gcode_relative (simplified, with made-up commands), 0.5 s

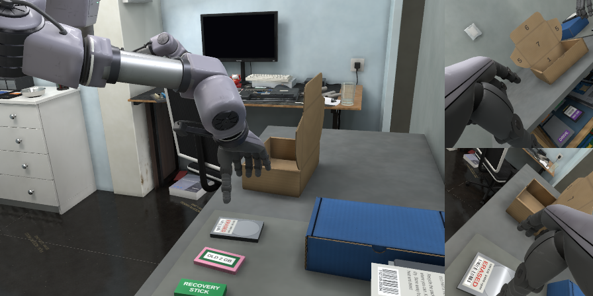R 355 -435 951, 2 2 -100, 50 86 3, 96, tips 15 -13 123, 26 106 124, 5 106 125, -16 106 121, -40 102 103. L 404 190 1012, 27 -33 -90, -58 69 -43, 71, tips 15 12 123, 26 -105 125, 5 -44 75, -11 -40 66, -27 -38 59. Base. Camera 208 -1148 1297, 16 93 -34, 98 -19 -5

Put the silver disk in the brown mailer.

T1 G91 G1 X-1.8 Y-3.8 Z-32.5 A0.0 B0.0 C0.0 S93.7
T1 M100 (thumb) 0.2 4.9 1.1
T1 M100 (index) -0.5 -4.8 1.2
T1 M100 (middle) 0.0 -4.6 -0.1
T1 M100 (ring) 0.0 -4.8 0.0
T1 M100 (little) 0.9 -3.2 1.7
T2 G91 G1 X0.0 Y0.0 Z0.0 A0.0 B0.0 C0.0 S71.5
